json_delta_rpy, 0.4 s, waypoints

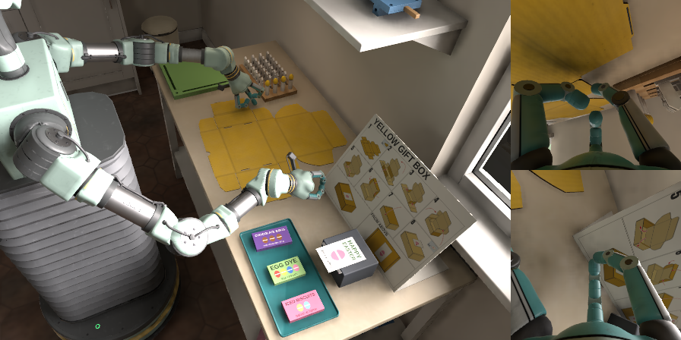R 745 -311 59, 85 7 -53, 34 -84 42, 66, tips 0 -112 126, 6 0 143, -6 0 143. L 746 195 24, 48 -21 -85, 20 97 -12, 9, tips 0 0 147, 16 -9 108, -16 -9 108. Base. Camera 189 -956 1036, 30 60 -74, 90 -43 2

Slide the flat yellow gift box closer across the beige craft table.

{"right": {"position": {"x": 0.9, "y": -0.3, "z": -6.6}, "grip": 0.36, "thumb": {"thumb_x": 0.0, "thumb_y": 0.1, "thumb_z": 0.1}, "index": {"index_x": -6.3, "index_y": -0.4, "index_z": -2.9}, "middle": {"middle_x": 6.3, "middle_y": -0.4, "middle_z": -2.9}}, "left": {"position": {"x": -0.2, "y": -0.4, "z": -7.0}, "thumb": {"thumb_x": 0.0, "thumb_y": 0.0, "thumb_z": 0.4}, "index": {"index_x": 0.4, "index_y": -0.1, "index_z": 0.3}, "middle": {"middle_x": -0.1, "middle_y": -0.1, "middle_z": -0.1}}, "base": {"forward": -0.1, "left": 0.1, "turn_left": 0.0}}
